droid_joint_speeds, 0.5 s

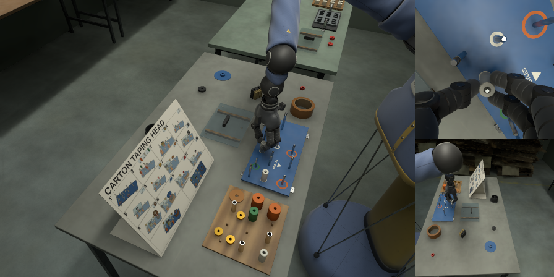R joints 115 22 -123 122 -57 10 60, 602 -34 67, -3 3 -100, -60 80 5, 11, tips 0 -17 177, 15 16 178, -15 15 178. Torso joints 647. Base. Camera 760 756 903, 5 -69 -73, -100 -8 0

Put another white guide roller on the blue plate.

[0.08, -0.14, 0.14, -0.07, -0.05, 0.17, 0.12, 0.85, 0.000, -0.018, 0.000, 0.000, 0.013, 0.001, 0.000, 0.017, 0.000, 0.002, 0.000, 0.000, 0.002]
